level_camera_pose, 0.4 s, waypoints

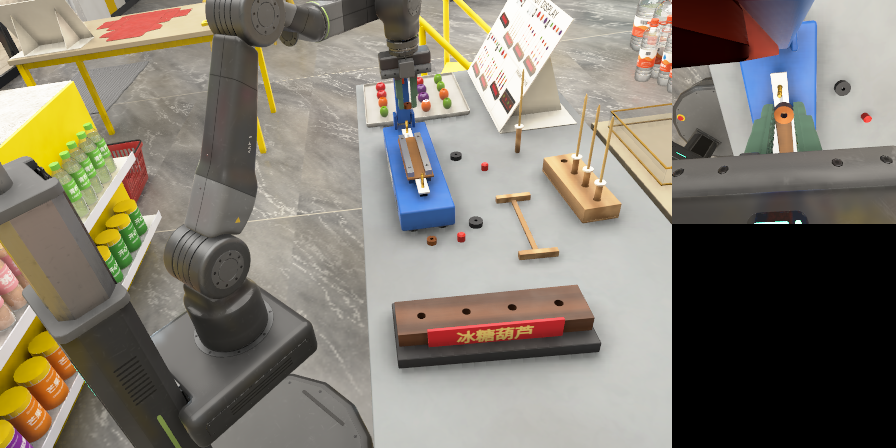R 92 514 1115, 1 100 0, 100 -1 2, 19. Base. Camera 664, -9 60 79, 99 15 0
R523628529501600500600499502019 B500500500

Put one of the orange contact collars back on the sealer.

R522629529500600500600500502000
